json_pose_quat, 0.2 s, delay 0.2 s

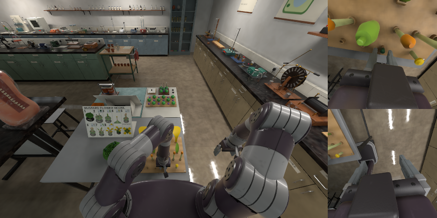R 315 -376 229, 0 0 -100, 0 -100 0, 94. L 296 3 39, 0 0 -100, 1 -100 0, 30. Base. Camera 23 -2 904, 71 0 -70, 0 -100 0
{"right": {"position": [0.315, -0.376, 0.229], "rotation": [0.000, -1.000, 0.000, 0.001], "gripper": 0.094}, "left": {"position": [0.296, 0.003, 0.039], "rotation": [0.002, -1.000, -0.003, 0.001], "gripper": 0.030}, "base": [0.000, 0.000, 0.000]}

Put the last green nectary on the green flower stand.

{"right": {"position": [0.315, -0.375, 0.229]}, "left": {"position": [0.296, 0.002, 0.031], "rotation": [0.001, -1.000, -0.003, 0.000]}}
